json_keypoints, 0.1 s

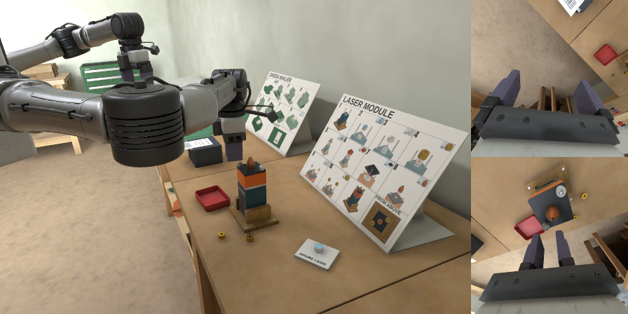R 411 -495 190, 0 0 -100, -68 -73 0, 24. L 441 -80 331, 0 0 -100, 0 -100 0, 94. Base. Camera -128 -963 495, 69 60 -40, 63 -77 -6
{"right": {"points": [411.5, -494.7, 310.0, 426.4, -478.7, 190.0, 396.2, -510.8, 190.0]}, "left": {"points": [441.3, -80.5, 451.3, 441.4, -137.4, 331.2, 441.4, -23.4, 331.3]}, "base": [0.0, 0.0, 0.000]}

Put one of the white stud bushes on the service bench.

{"right": {"points": [415.5, -494.8, 305.5, 429.9, -478.1, 185.5, 401.1, -511.5, 185.5]}, "left": {"points": [441.2, -80.4, 450.4, 441.3, -137.4, 330.4, 441.2, -23.4, 330.4]}, "base": [0.1, 0.0, 0.000]}
